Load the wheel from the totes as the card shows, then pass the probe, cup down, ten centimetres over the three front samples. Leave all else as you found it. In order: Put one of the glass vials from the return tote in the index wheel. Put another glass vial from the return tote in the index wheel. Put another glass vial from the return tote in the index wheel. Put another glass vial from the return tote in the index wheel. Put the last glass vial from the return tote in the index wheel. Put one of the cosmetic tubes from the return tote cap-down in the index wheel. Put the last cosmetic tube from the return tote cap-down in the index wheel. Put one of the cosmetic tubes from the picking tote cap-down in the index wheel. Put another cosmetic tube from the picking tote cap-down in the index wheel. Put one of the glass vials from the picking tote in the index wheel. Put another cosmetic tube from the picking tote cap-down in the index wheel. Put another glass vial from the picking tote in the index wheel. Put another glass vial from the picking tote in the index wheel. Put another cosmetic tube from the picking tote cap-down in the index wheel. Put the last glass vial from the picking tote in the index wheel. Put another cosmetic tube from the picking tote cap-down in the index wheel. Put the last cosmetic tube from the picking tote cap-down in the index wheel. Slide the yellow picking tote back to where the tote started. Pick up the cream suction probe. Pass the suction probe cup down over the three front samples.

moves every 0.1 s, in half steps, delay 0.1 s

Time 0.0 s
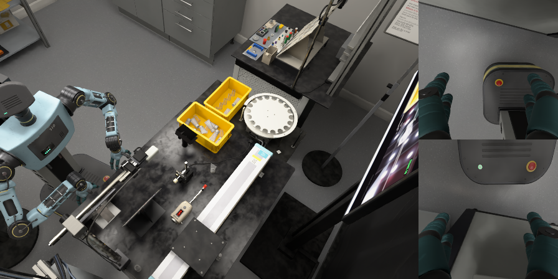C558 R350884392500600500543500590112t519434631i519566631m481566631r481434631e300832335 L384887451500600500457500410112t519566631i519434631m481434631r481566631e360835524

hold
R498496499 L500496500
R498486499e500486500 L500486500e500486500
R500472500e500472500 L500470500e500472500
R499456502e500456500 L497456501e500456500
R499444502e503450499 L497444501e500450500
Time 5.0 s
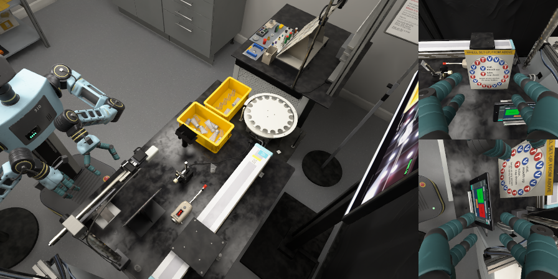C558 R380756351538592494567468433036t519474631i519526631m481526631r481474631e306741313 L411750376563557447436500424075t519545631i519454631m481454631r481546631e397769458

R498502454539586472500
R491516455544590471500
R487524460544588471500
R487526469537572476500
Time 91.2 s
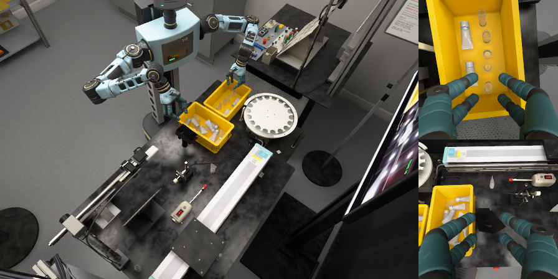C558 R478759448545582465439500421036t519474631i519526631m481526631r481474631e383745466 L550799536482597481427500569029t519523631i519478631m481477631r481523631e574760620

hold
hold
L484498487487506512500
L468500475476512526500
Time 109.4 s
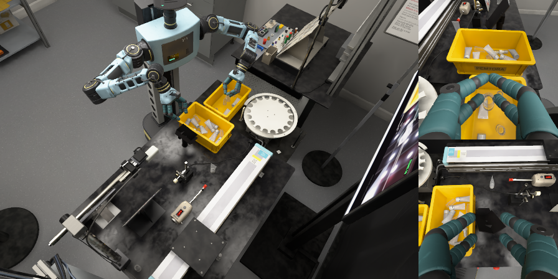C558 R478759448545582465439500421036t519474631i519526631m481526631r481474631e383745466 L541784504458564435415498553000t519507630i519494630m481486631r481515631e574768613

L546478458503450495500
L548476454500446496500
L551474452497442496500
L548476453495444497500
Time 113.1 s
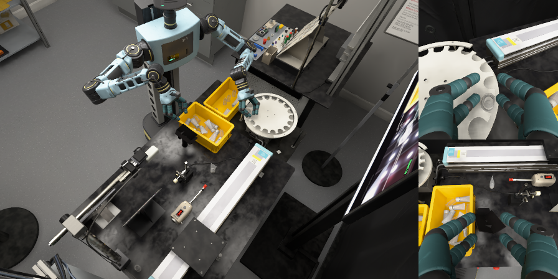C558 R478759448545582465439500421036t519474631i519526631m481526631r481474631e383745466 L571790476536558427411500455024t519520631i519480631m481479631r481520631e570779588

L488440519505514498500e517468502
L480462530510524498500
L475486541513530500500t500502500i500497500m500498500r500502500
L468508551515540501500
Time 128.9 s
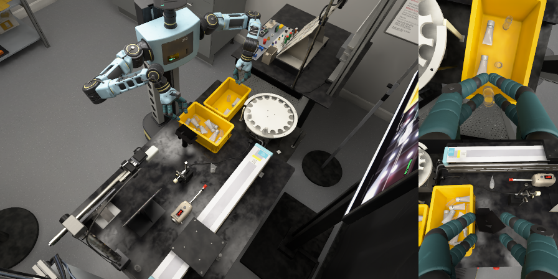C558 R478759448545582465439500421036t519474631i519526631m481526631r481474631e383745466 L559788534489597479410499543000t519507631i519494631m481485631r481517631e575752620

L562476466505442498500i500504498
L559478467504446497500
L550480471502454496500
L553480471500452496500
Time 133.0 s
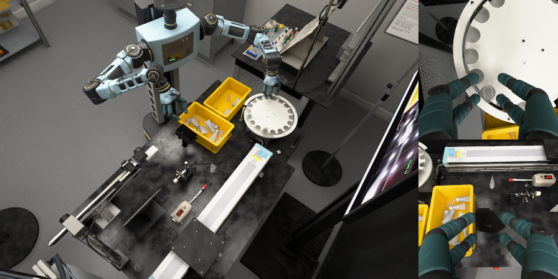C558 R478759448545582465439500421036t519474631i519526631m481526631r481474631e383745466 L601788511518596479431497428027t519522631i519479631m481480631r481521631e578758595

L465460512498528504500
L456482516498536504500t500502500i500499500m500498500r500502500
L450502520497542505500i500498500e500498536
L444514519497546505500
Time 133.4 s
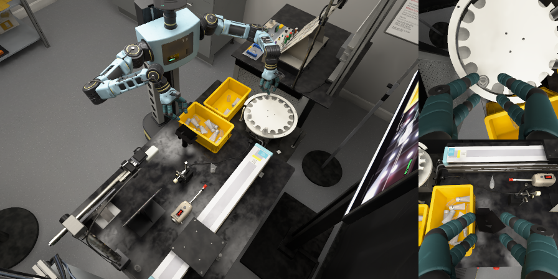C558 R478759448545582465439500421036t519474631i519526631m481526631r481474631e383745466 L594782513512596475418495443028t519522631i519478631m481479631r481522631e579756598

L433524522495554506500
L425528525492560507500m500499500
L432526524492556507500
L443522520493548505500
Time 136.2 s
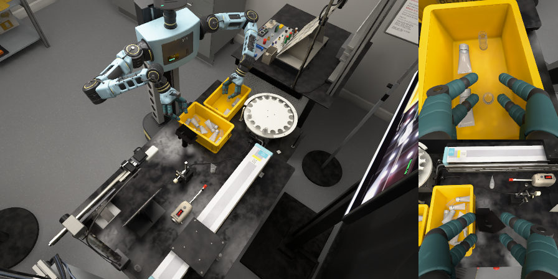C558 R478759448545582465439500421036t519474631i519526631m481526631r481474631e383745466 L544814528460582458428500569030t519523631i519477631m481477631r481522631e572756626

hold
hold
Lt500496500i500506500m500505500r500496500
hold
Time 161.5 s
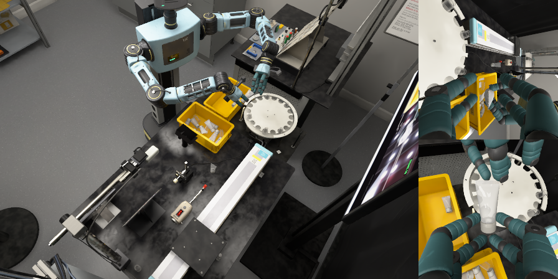C558 R555773482555581520555483419019t519482630i519518631m481509628r481491628e452752467 L572763490473555421464418456033t519525631i519475631m481475631r481525631e578741610

R497498501
hold
hold
L488506492493506496500
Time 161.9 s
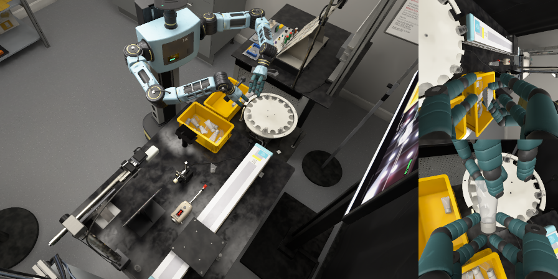C558 R555772482555581519555482418019t519482630i519518631m481509628r481491628e452752467 L571764490473554420464417456033t519525631i519475631m481475631r481525631e578741610

L479514485486510493500
L469522478486512493500
L469522478489508495500
L475516483
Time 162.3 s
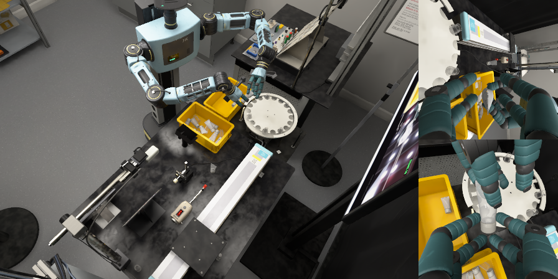C558 R555772482555581519555482418019t519482630i519518631m481509628r481491628e452752467 L568766488470550419460416463033t519525631i519475631m481475631r481525631e579743609

hold
hold
Lt500495500i500505500m500505500r500495500
hold
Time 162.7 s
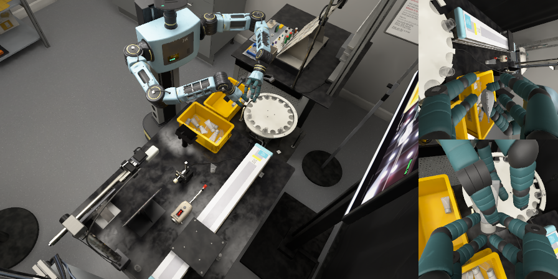C558 R555772482555581519555482418019t519482630i519518631m481509628r481491628e452752467 L565768485469548418459416466033t519525631i519475631m481475631r481525631e579744607

Li500505500
Lt500496500i500505500m500505500r500495500
Lt500496500i500505500m500504500r500495500
Lt500499500i500502500m500501500r500499500
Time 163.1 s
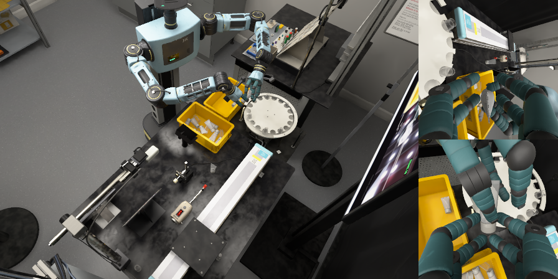C558 R555772482555581519555482418019t519482630i519518631m481509628r481491628e452752467 L565768485469548418459416466021t519519631i519481631m481481631r481519631e579744607

Lt500498499i500506498m500505498r500495498
Lt500496498i500508497m500509497r500492497
Li500508497
Lt500495499i500507498m500510497r500491497
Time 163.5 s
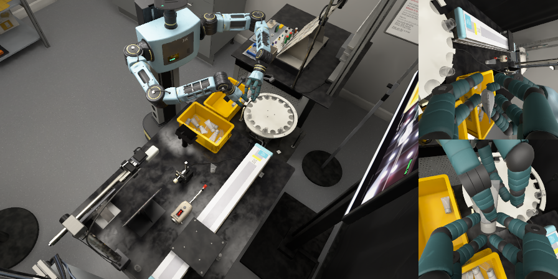C558 R555772482555581519555482418019t519482630i519518631m481509628r481491628e452752467 L565768485469548418459416466014t519516630i519486630m481482631r481517631e579744607

Li500504499
Lt500498500
hold
Lt500504502i500492503m500502501r500499501
Lm500503501r500498501
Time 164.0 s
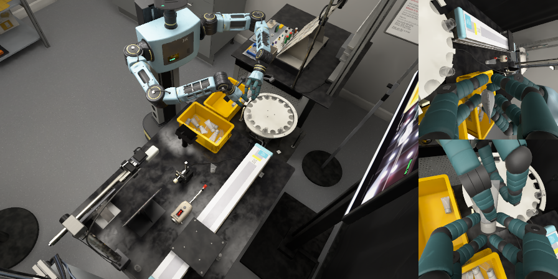C558 R555772482555581519555482418019t519482630i519518631m481509628r481491628e452752467 L565768485469548418459416466002t519511629i519493628m481482631r481517630e579744607

hold
Lm500505500
Lm500505499
Rt500504499i500494498 Lm500506498r500496499
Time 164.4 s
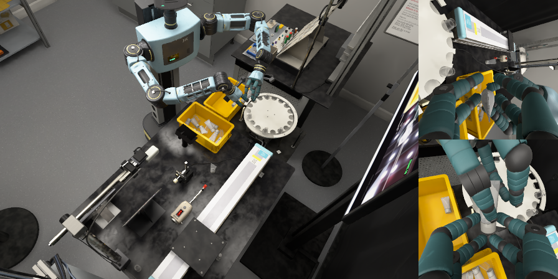C558 R555772482555581519555482418019t519482630i519518631m481509628r481491628e452752467 L565768485469548418459416466014t519515631i519485631m481482632r481518632e579744607

Rt500501500i500498500
Rt500499500i500501500m500501500r500499500 Lm500506498
Rt500497500i500503500m500503500r500497500 Lr500495498
Rt500495500i500505500m500506501r500494501 Lm500507497
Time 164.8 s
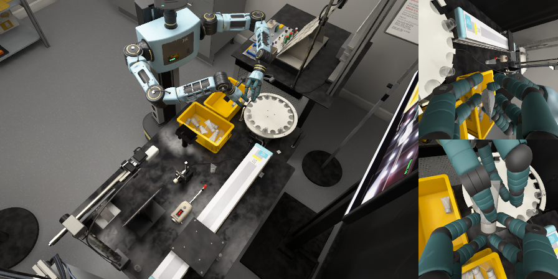C558 R555772482555581519555482418023t519481630i519520631m481510628r481490628e452752467 L565768485469548418459416466014t519515631i519485631m481482632r481518632e579744607

Rt500494501i500506500m500511502r500489502 Lr500494498
Rt500497500i500504500m500511502r500489502 Lm500507497
Rm500509502r500491502 Lr500493498
R496496500m500506501 L501498503m500507498
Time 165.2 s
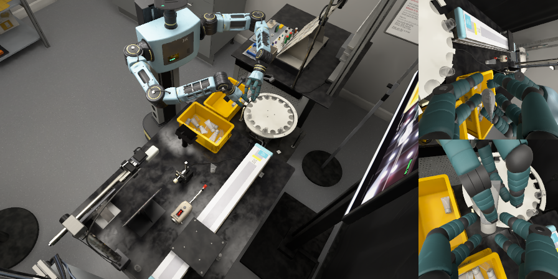C558 R555772482555581519555482418032t519476631i519525631m481519630r481480630e452752467 L565768485469548418459416466014t519515631i519485631m481483631r481518632e579744607

R485482499t500499501r500497501e492486494 L515490510502500496500m500508498r500492498
R472470502496498503500t500499501 L538484519506500492500
R466476514490496506500 L567486518514500480500r500492497e500480491
R468498533484494510500t500501500i500499500m500499500r500501500 L596498510525502468500r500491497
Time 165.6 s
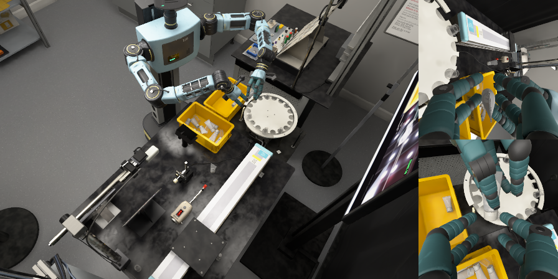C558 R553769482555582519555482419033t519476631i519525631m481524631r481477631e451750466 L570767487471551419456418464014t519515631i519485631m481483632r481518632e579743608

R479534559476492517500t500505499i500493499m500494499r500507499 L623510499536502455500m500509497
R490566582469488522500t500501500i500499500m500500501r500501500 L644518494543502446500r500491497
R494590605461486528500t500504499i500494499m500495499r500506499 L656522493546502440500
R495602616459484529500t500499500i500501500m500502500r500498500 L657522494547504438500m500510496
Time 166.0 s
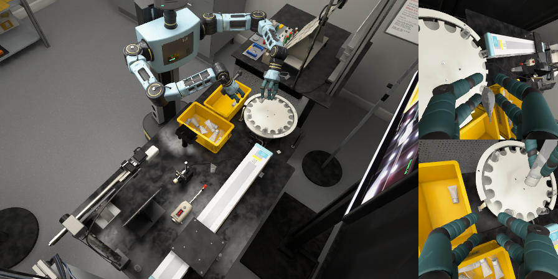C558 R550779495543590506563475427027t519478631i519522631m481521631r481480631e455748469 L596770488488575435434445449014t519515631i519485631m481483632r481517632e579738596

R495604621456484529500m500501500 L653524494547502438500r500490496e482464384
R494600614459484529500 L644526494545502442500
R495582594466488523500 L619538495537500449500m500510496
R494560569476490517500e554502563 L589550498529500461500m500511496r500489496
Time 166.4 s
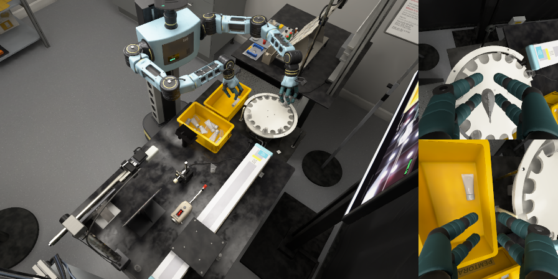C558 R549796514527595486574470440028t519478631i519522631m481522631r481478631e469749481 L622775487514589456421483441014t519515631i519485631m481483631r481517631e576734577

R495534540487494509500e529500537 L552562499518500473500
L525562499
L507546499m500512496
R497498501500500500500
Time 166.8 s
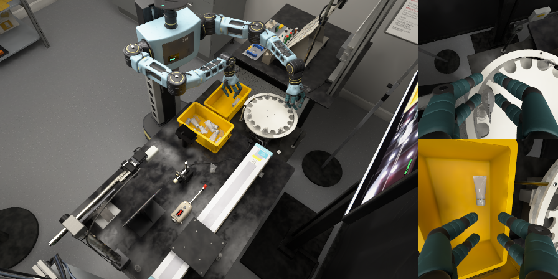C558 R549801519524595480577469444029t519478631i519522631m481522631r481478631e472748486 L629785487523590464419497441014t519515631i519485631m481483631r481517631e574736572

Lr500488496
hold
L495498502501500498500m500513496
hold
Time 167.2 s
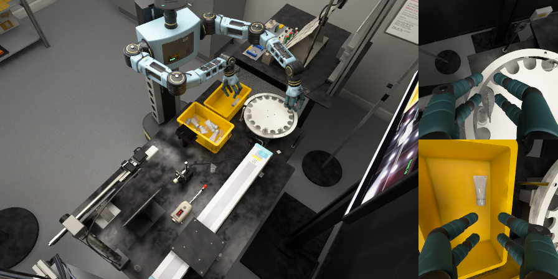C558 R549801519524595480577469444029t519478631i519522631m481522631r481478631e473748486 L630787487524590464420497441014t519515631i519485631m481483631r481517631e574737572

Lr500487496
hold
R497498501500498500500t500505500i500496500m500496500r500505500 Lm500514495
R497500501496484503500
R499500502493468510500i500496500m500496500 Lr500486496
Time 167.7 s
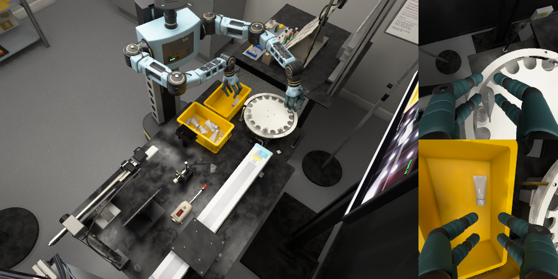C558 R549801519524595481577469444027t519478631i519522631m481521631r481479631e473748486 L629787487524590464419498441014t519515631i519485631m481483631r481517631e574737572

R502500501488446514500t500505500i500496500m500496500r500505500
R504498502485436517500t500505500i500496500m500496500r500504500 Lr500486495
R501498503486440515500i500496500m500496500r500504500 Lm500515495
R501500503489450512500t500505500i500496500m500496500r500505500
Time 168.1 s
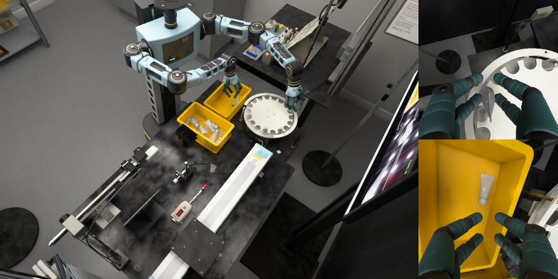C558 R549801519522596481593474473014t519486631i519516631m481516631r481485631e474747487 L629787487524590464419498441014t519515631i519485631m481483631r481517632e574737572

R501500503491454513500t500505500i500496500m500496500 Lr500485494
R502500501491452513500t500505500i500496500m500496500r500504500 Lm500516494
R502498501489452512500t500505500i500496500m500496500r500505500
R499498502490454511500t500505500i500496500m500496500e507488508
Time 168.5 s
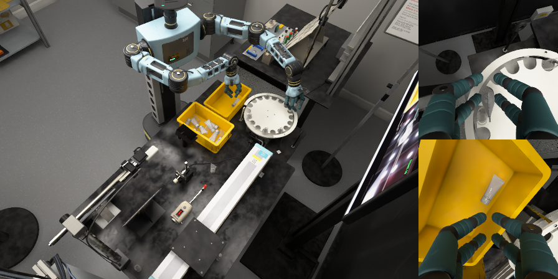C558 R550801519520596481598480499006t519491631i519512631m481512631r481489631e474746489 L629787487524590464419498441014t519515631i519485631m481483632r481517632e574737572

R499498502492456512500i500496500m500496500r500505500 Lr500485494
R499500502492456512500i500496500m500496500r500504500
R502500501492454512500i500496500m500496500 Lm500517493
R502500501491450513500i500499500m500499500r500501500 Lr500485493
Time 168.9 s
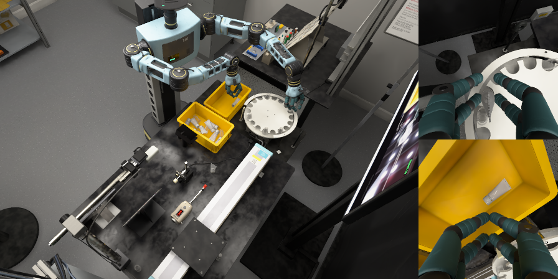C558 R550801520518597481595488527000t519495631i519509631m481508631r481494631e475745490 L629787487524590464419498441014t519515631i519485631m481483632r481517632e574737572

R502502501492454512500t500504499i500495498m500495498r500506498
R499508502493460510500t500505498r500506497 L497500501r500484493
R499524502496468509500 L497508501501500498500
R499542502496474507500i500494498m500495498 L496518500502500496500m500517492
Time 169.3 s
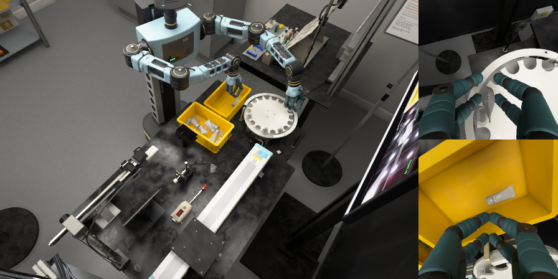C558 R551802520516597481585496553000t519496631i519508631m481507631r481495631e476745491 L630787487524590464419498441014t519515631i519485631m481483632r481517631e574737572

R497558501 L495526502m500518492
R498566499497492501500 L495530502
R497568501t500503499i500495498 L496532503r500483493
R497566501e504528511 L496530503
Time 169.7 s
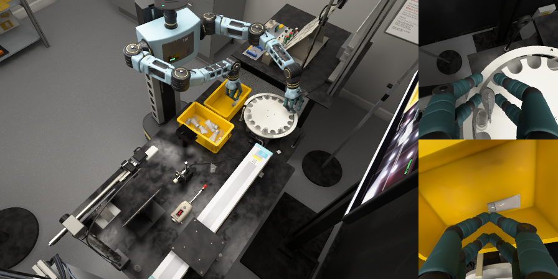C558 R551811520515597481578500563000t519496631i519508631m481507631r481495631e477749493 L629791487526590465419500441014t519515631i519485631m481484631r481517631e575739572

R496562500e504528511 L497518501
R494556504t500503498m500496498e502526510 Lt500507500i500493500m500512494r500489494
R485538517e498518504 Lt500508500i500492500m500510494r500491495
R474516529e497504496 Lm500509494r500493495
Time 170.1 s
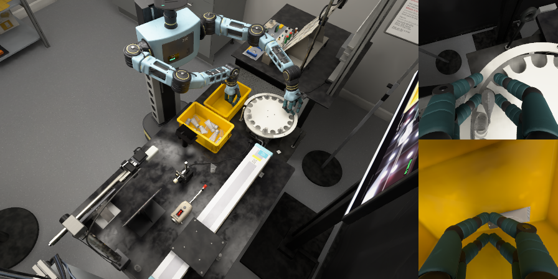C558 R551822520515597481578501563000t519496631i519508631m481507631r481495631e477754494 L629794487526590464419499441017t519516631i519484631m481483631r481517631e575740572

R473488531i500496498r500504498 Lm500508495r500494497
R479466523t500502499 L496502503m500507496r500495498
R487436512t500497500i500501499m500501499r500498499 Lm500506497r500496499
R494410504502500501500t500486500i500511500m500511500r500488500 Lm500505498r500497499
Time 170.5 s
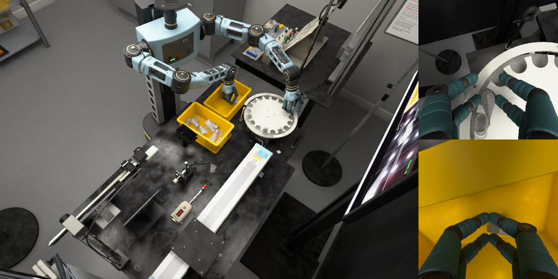C558 R548823525515597481578500563000t519495631i519508631m481508631r481495631e477753493 L629795487525590464419499441030t519523631i519477631m481482629r481517629e575741571

R497408501503492504500t500481500i500517500m500517500r500481500 Lm500504499r500498500
R497420501504484506500t500483500 Lm500503500r500499501
R498448499504478509500 Lm500502500r500501501
R498470499504472509500t500497500 Lm500502500r500502501
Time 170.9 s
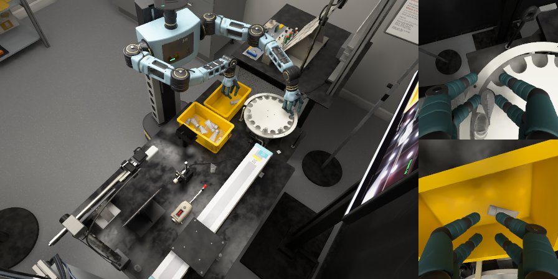C558 R547808525515597483575500566027t519478631i519521631m481521631r481480631e476747491 L629795487525590464419499441030t519523631i519477631m481482629r481517629e575741572

R498486499508462511500 Lm500501500r500503502
R498492499509452513500t500501500i500499500 Lm500500501r500504502
R496494498510454512500i500499500 Lm500500501r500505502
R496496498509458509500e499500497 L497498501m500499501r500506503
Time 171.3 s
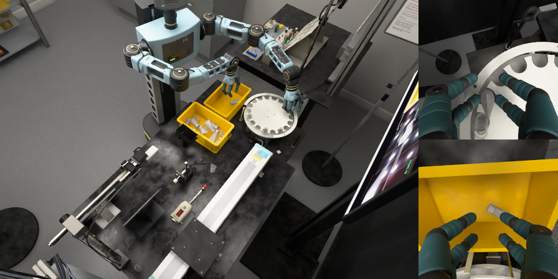C558 R547804525510599491556502583033t519475631i519525631m481525631r481475631e476747490 L629795487525590464419499441030t519523631i519477631m481480630r481517629e575741572

R496494498511458510500 L497476501r500507503
R498494499512452511500 L495448502m500498501r500508503
R498492499512454508500 L488416505499502497500m500497500r500505501
R496494500511458505500 L477402515497504496500r500501499e505456534
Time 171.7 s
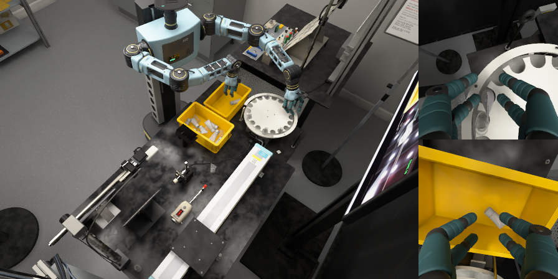C558 R547803525505600500531498595032t519476631i519524631m481525631r481475631e475747490 L629790487526590465419500441030t519523631i519477631m481479631r481524632e575738572

R495494502513452505500 L451412531491510496500m500498500r500499499e517460578
R496494500517444506500 L425432547484516492500e524472617
R497494501518442505500 L394454568479524489500e521494654
R498494499516450504500 L373468584472532488500e509512668
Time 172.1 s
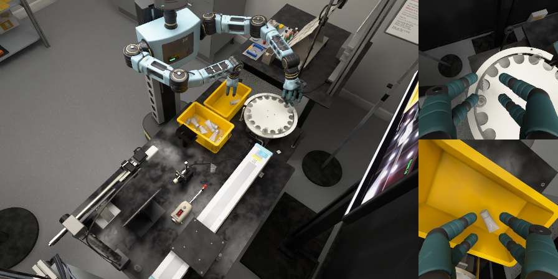C558 R547802525502600508506492599032t519476631i519524631m481525631r481475631e475748490 L623777491527587459417500445030t519523631i519477631m481477631r481524631e577733584

R497496501511466501500 L361474589471534487500
R496496500 L361476585472534488500
L383480569478528491500
L411486552483522494500
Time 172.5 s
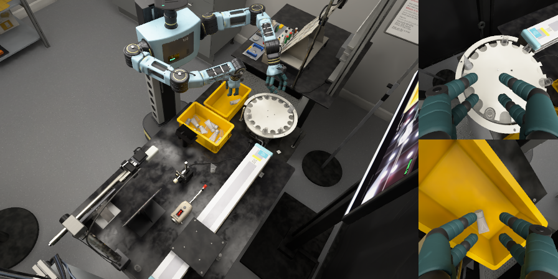C558 R547802526497599516483484597032t519476631i519524631m481525631r481475631e476749491 L601771505526576440408500461030t519523631i519477631m481477631r481524631e577736613

L449492530490514497500
hold
hold
L496500500
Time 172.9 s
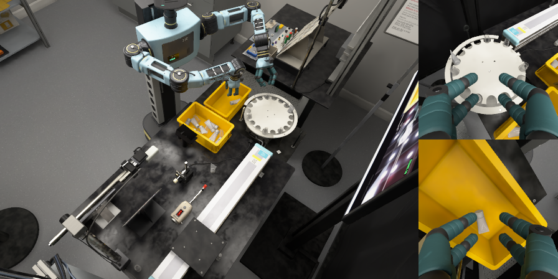C558 R546802525497599516482484597032t519476631i519524631m481525631r481475631e476749491 L590769512522570432405501470030t519523631i519477631m481477631r481524631e574740625

hold
R497498501499500497500
R501496503497496483500
R506496501495492466500
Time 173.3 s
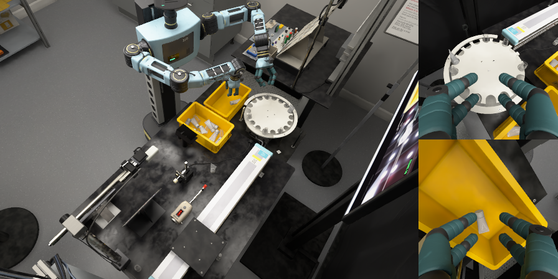C558 R546802525497599515482484597032t519476631i519524631m481525631r481475631e476749491 L590769512521570432405500470030t519523631i519477631m481477631r481524631e574740625

R513494500492484440500
R518492500489480423500
R519494503489478416500
R517504506490480421500
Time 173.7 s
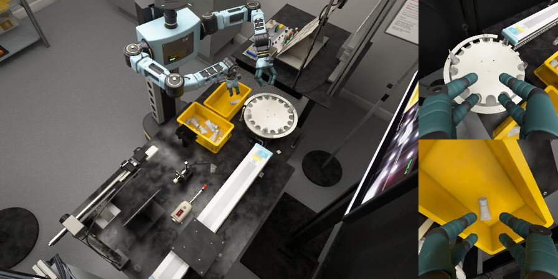C558 R550801525526596511472496596032t519476631i519524631m481525631r481475631e469750481 L590769512521570432404500470030t519523631i519477631m481477631r481524631e574740625

R513526506493482438500
R506548505497488458500
R503562504498492477500
R499568502
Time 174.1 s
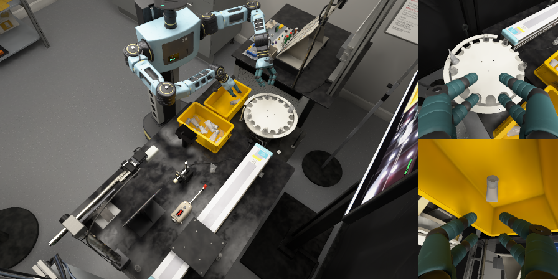C558 R553804526560580511464514592032t519476631i519524631m481525631r481475631e460756473 L590769512521570432404500470030t519523631i519477631m481477631r481524631e574740625

R497570501
R496570500
R497566501
R497558501t500505500i500495500m500495500r500505500
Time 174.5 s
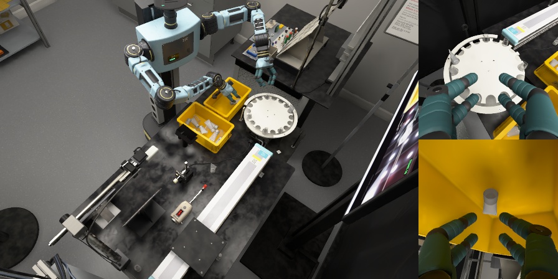C558 R554816526563577512463516592032t519476631i519524631m481525631r481475631e458763474 L590769512521570432405500470030t519523631i519477631m481477631r481524631e574740625

R498536499m500491500r500509500
R496518500t500505500i500495500m500496500r500504500
Rt500505500i500495500m500496500r500504500
Rt500504500m500496500r500504500
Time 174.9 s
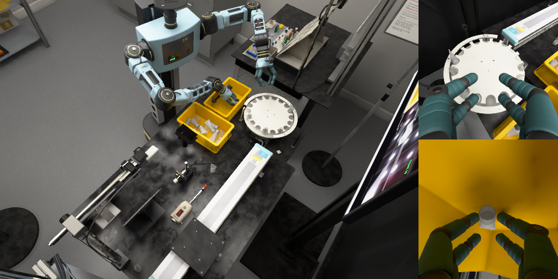C558 R554824526563577512463515592024t519481631i519520631m481519631r481481631e458767476 L590769512521570432405500470030t519523631i519477631m481477631r481524631e574740625

Rt500501499i500498499m500497499r500503499
Rt500504498i500493498m500493498r500507498
Rt500505498i500491497m500492497r500508497
R499500497
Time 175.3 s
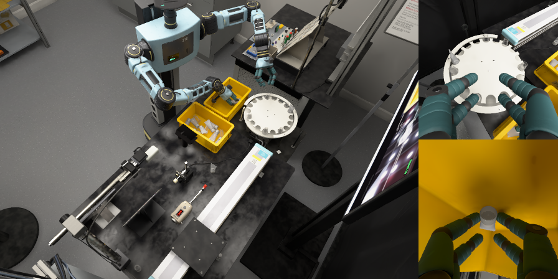C558 R554824526563577513463515592020t519483630i519518630m481514630r481486630e458767475 L590769512521570432405500470030t519523631i519477631m481477631r481524631e574740625

R497496496498494499500t500506498i500491497r500505498e504488497
R493490496498484499500i500491498m500497499
R487488494500466500500t500505499i500493498m500500501r500500501
R481490493500448500500t500503500i500496500m500503502r500496502
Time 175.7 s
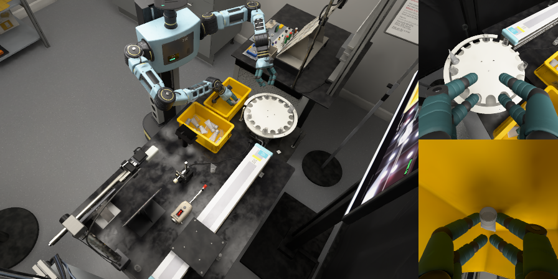C558 R554823526562577514460516590017t519483630i519517630m481509628r481492628e458765475 L590769512521570432404500470030t519523631i519477631m481477631r481524631e574740625

R480492490500438500500t500502500m500504502
R482492491500438500500t500503499i500495499m500502501r500498501
R485498495501450498500t500504499i500494498
R490504497503464499500t500505498i500493497m500498499r500502499
